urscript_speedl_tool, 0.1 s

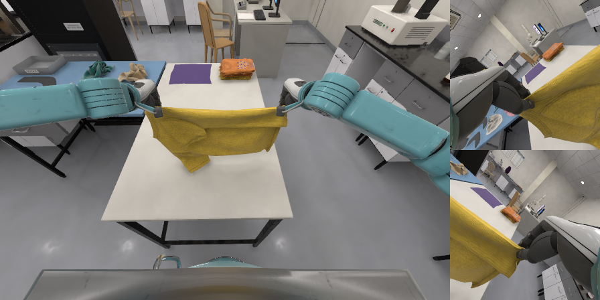R 190 340 448, 0 94 34, -2 -34 94, 0, tips 14 36 125, 21 49 125, 7 50 125. L -219 339 440, -1 94 34, 1 34 -94, 0, tips 15 -34 125, 21 -49 125, 6 -50 126. Base. Head 0 52. Camera 1446, 0 79 62, 100 0 0

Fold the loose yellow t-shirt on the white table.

speedl(in_tool([-0.005, 0.051, 0.098, 0.00, 0.00, 0.00]), a=5) # right
rq_move(254) # right
set_thumb([0.000, 0.000, 0.000]) # right
set_index([0.000, 0.000, 0.000]) # right
set_middle([0.000, 0.000, 0.000]) # right
speedl(in_tool([-0.005, -0.051, 0.098, 0.00, 0.00, 0.00]), a=5) # left
rq_move(255) # left
set_thumb([0.000, 0.000, 0.000]) # left
set_index([0.000, 0.000, 0.000]) # left
set_middle([0.000, 0.000, 0.000]) # left
set_base([0.000, 0.000, 0.00])
set_head([0.00, 0.00])
